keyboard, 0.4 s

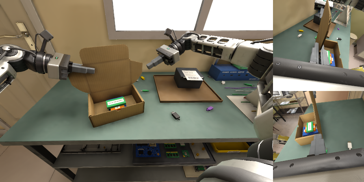R 61 210 459, -84 43 -33, -36 1 93, 0. L -173 187 372, 88 34 34, 36 0 -93, 2. Base. Head -28 38. Camera 1140, 0 61 79, 100 0 0

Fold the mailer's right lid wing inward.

R> a43 f1 s3 k1 j4 z12 L> x2
